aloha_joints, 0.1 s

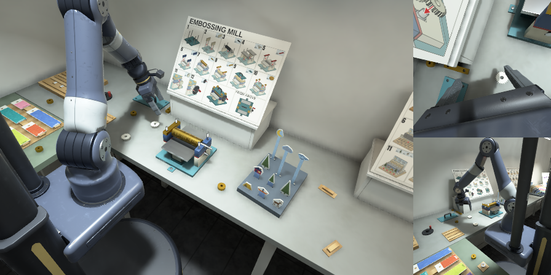R joints -26 33 99 -32 49 103, 474 102 66, 23 -34 -91, -82 -58 1, 100. Torso joints 454. Base. Camera -202 -535 702, 65 38 -66, 54 -84 5
[-0.454, 0.579, 1.728, -0.566, 0.854, 1.791, 0.91, 0.454, 0.000, 0.000, 0.000]

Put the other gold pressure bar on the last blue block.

[-0.451, 0.768, 1.449, -0.548, 1.080, 2.030, 0.91, 0.454, 0.000, 0.000, 0.000]
